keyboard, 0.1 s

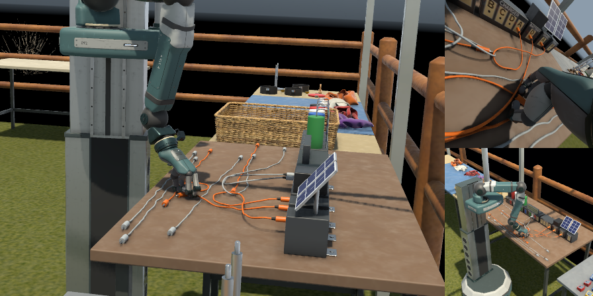R -78 501 1689, 5 100 4, 65 0 -76, 11, tips 18 28 106, 18 66 108, 6 43 74. Base. Camera 498, 1 21 98, 100 -4 0

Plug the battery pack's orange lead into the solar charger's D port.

> a1 f2 s1 x1
